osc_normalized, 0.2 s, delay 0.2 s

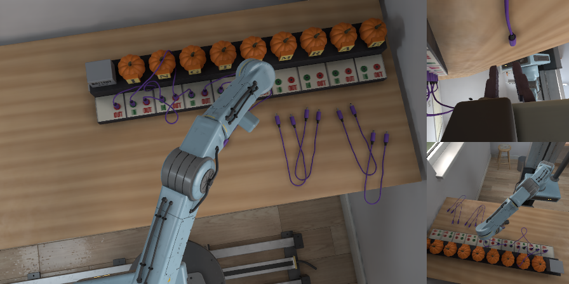R 548 -280 64, -46 52 -72, -75 -66 0, 23. Base. Camera 332 -216 1200, 15 -3 -99, -17 -99 0

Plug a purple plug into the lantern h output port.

[-0.027, -0.002, -0.106, 0.006, 0.000, 0.012, 0.41, 0.000, 0.000, 0.000]
